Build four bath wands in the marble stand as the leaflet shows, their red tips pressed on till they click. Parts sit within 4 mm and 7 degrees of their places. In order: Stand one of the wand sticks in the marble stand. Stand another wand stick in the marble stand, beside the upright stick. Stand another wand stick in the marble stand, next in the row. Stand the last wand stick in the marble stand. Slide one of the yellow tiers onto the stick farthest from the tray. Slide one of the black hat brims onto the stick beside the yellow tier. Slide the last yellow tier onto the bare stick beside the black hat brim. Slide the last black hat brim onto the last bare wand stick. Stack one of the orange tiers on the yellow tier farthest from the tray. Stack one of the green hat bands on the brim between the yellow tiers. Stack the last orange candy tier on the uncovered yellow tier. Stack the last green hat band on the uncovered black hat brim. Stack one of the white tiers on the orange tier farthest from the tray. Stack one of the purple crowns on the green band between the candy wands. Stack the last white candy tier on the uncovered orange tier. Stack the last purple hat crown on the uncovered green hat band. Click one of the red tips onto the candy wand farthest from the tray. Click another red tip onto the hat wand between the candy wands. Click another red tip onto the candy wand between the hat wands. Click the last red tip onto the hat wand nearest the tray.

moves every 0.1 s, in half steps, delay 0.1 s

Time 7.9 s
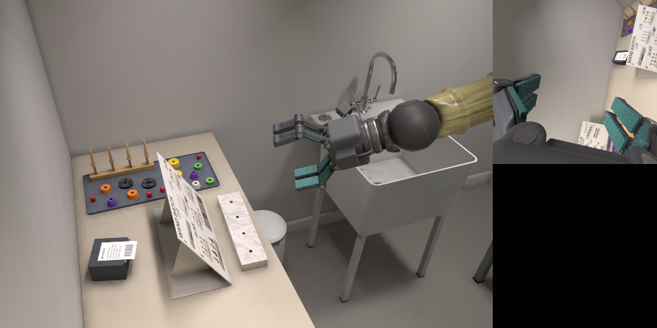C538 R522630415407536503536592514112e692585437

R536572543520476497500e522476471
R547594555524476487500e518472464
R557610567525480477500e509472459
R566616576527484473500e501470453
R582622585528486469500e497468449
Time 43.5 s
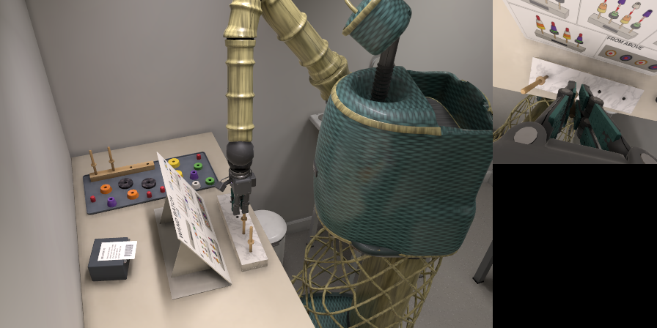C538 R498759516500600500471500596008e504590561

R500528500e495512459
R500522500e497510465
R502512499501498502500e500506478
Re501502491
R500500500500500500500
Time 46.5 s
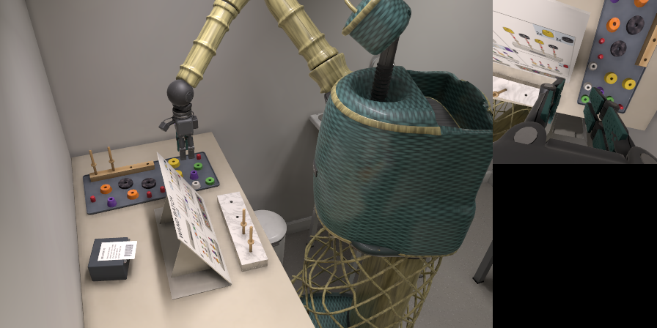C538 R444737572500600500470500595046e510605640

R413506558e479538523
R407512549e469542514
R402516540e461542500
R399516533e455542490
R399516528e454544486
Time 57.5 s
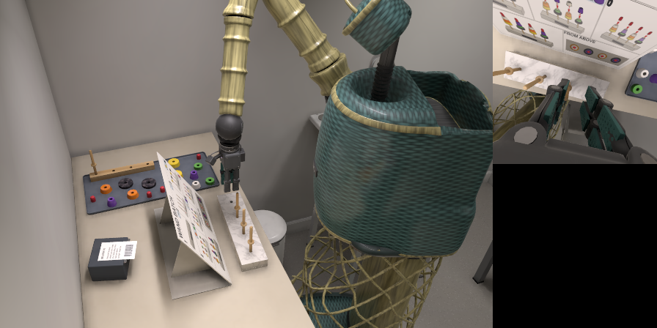C538 R486745541499600500470500595032e508589607

R430458557e525522608
R424472564e516526590
R418484566e508530574
R416494565e500532560
R415500563e494534550
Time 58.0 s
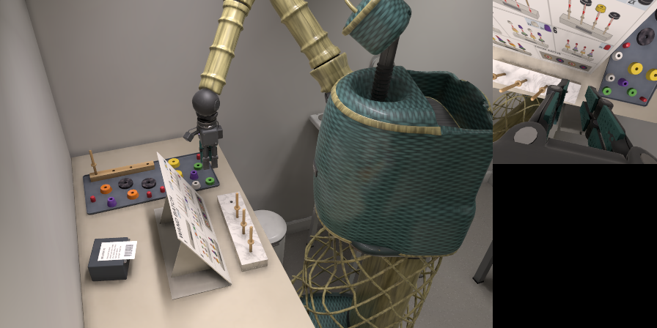C538 R466738559500600499470501595032e512597632

R414502561503500501514e491534542
R411504558
R410506555
R406506552e478538521
R406506550e476540520
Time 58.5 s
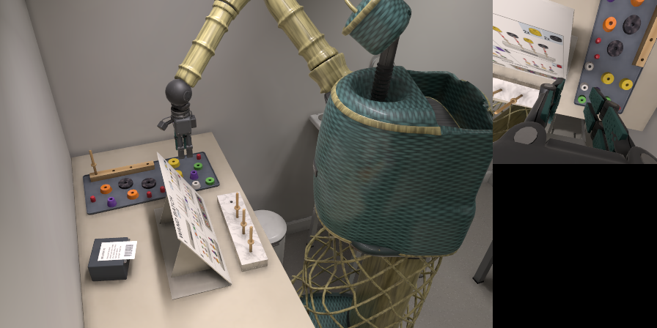C538 R441739574500600500470500595046e508607642

R404506546e470538512
R404506540
R402508536
R400506530e460540492
R399506527e457544489
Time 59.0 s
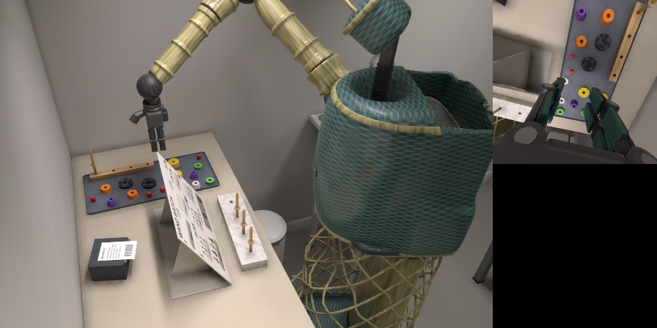C538 R415740585501600500470500595046e499618642

R397508527e453544480
R397510521e451546474
R397510517
R396512513
R395514511
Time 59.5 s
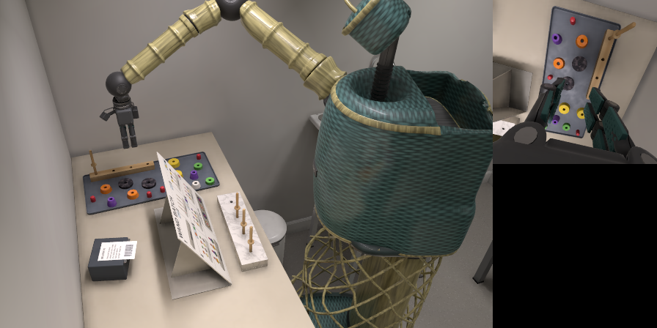C538 R386743591501600500470500595046e485632635

R397516510e445566457
R397518512
R397522510
R400526509
R412528506
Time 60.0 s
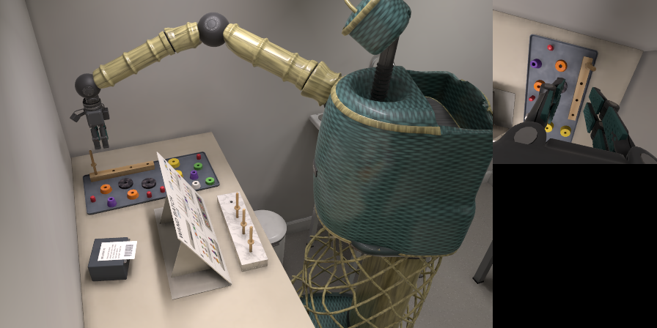C538 R358748595501600500470501595046e469652620

R425526506
R448520503
R468514500
R487506499
R497502497
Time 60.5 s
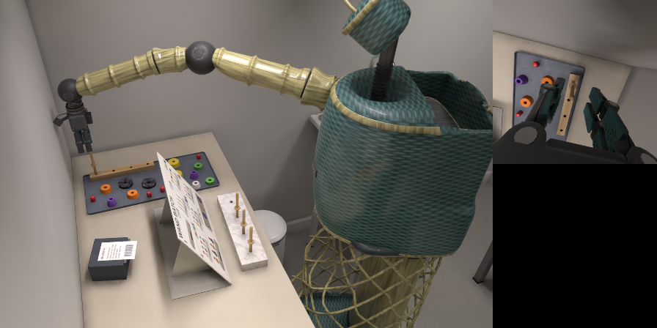C538 R346753596500600500470500595046e462668608

hold
hold
R501516497500500500484
R500532496
R500544496
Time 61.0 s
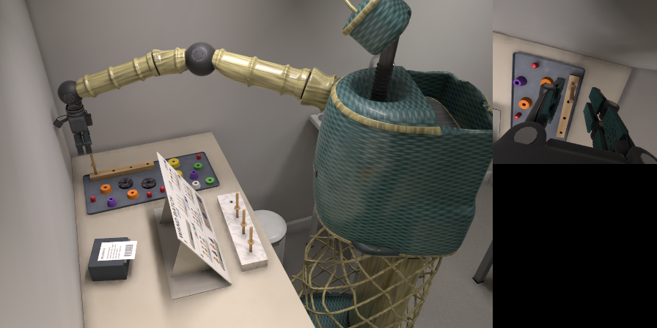C538 R346757595500600500470500595032e462669608

R501544497
R501534497e497524503
R502520499
R502510499
hold
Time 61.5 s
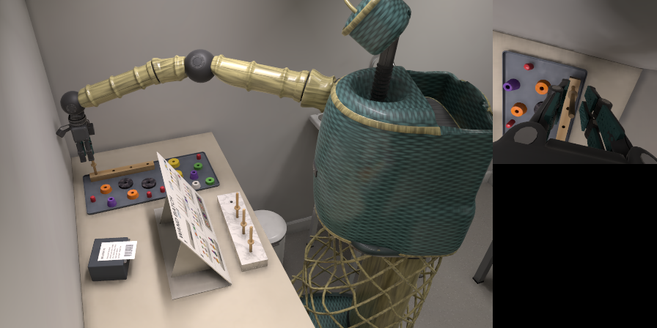C538 R346765595500600500470500595030e461674608

hold
R500498500500500500470
R500498500
hold
hold
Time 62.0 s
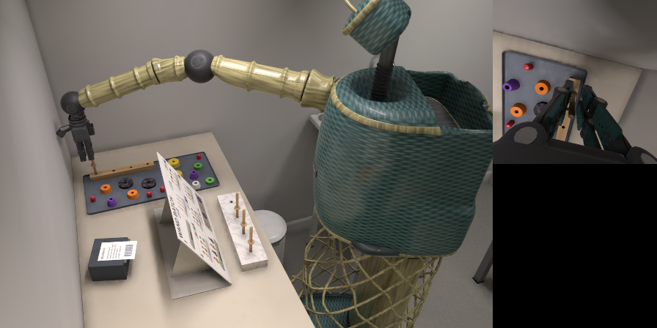C538 R346765595500600500470500595009e461675608

hold
hold
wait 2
R502478499
R502460499
R504454499
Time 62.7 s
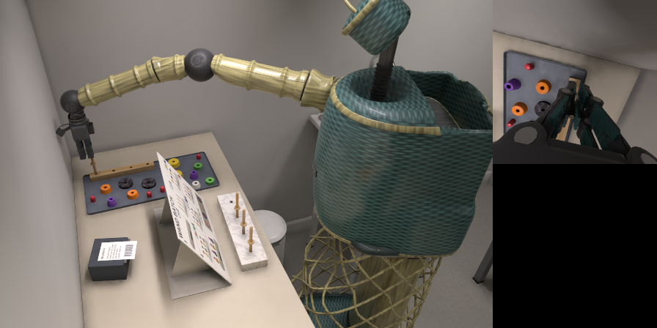C538 R346761595500600500470500595008e462671608

R511464496
R533464491
R560462489
R582458485e544406564
R595458480e551410566
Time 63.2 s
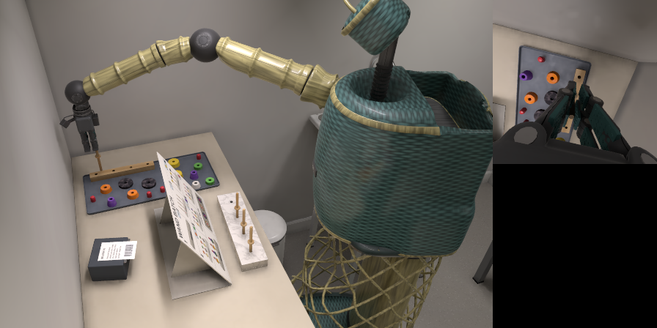C538 R358751593499600500470499595008e469653619

R599464479e553416559
R599470479e553424548
R601478478e551434542
R603486479e549442539
R603496479e545448534
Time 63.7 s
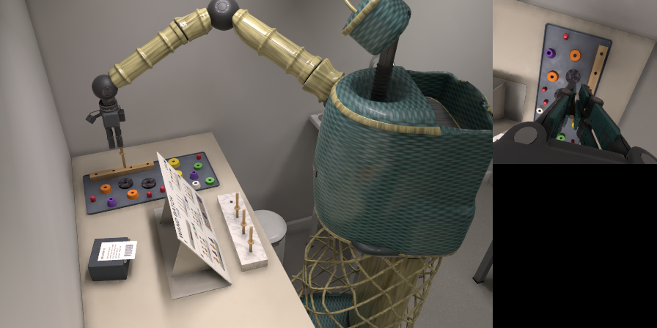C538 R385744587499600500470499595008e484632632

R603504477e543454528
R601510478e540460525
R602514480e538464521
R602512480e537464518
R604510481e538464515
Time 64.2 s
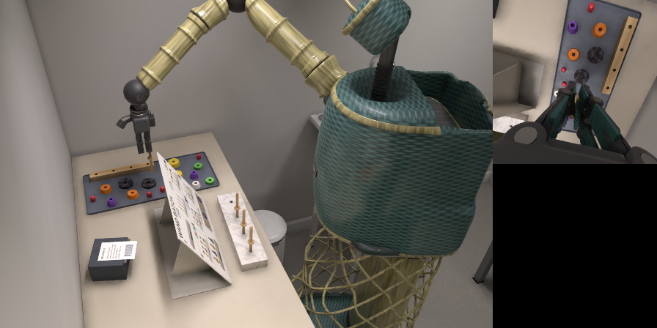C538 R413746582499600500470500595008e495620639

R604504481e538464515
R604502481e539464511
R601498478e536462505
R602500475e534464500
R600500470e529464491
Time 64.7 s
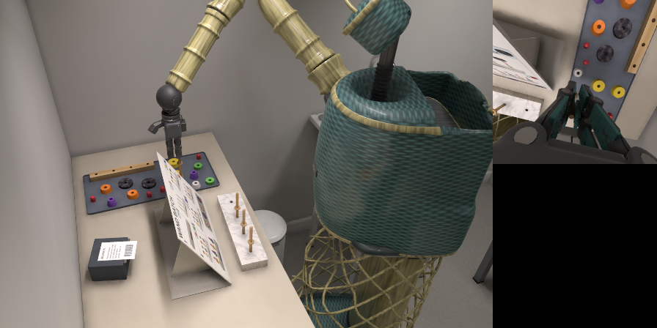C538 R442747576499600500470500595008e506609641

R598502466e523464482
R595506457e512466472
R593512451e504468460
R589516448e497470448
R584518446e491472439
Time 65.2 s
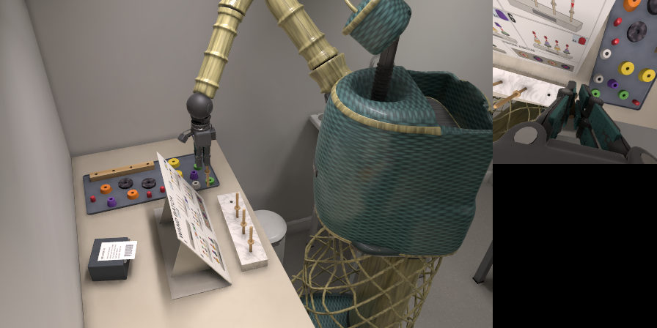C538 R468749565500600501470499595008e509599630

R575520451e489476438
R563518458e487482440
R544512470
R527508481
R512504491
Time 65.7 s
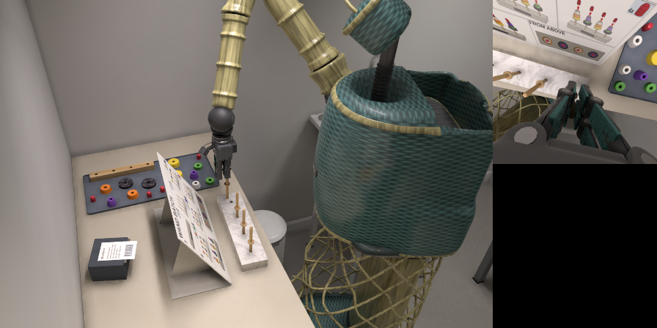C538 R483753555500600500470499595008e506594615

hold
hold
R508506503
R516514507
R512516504
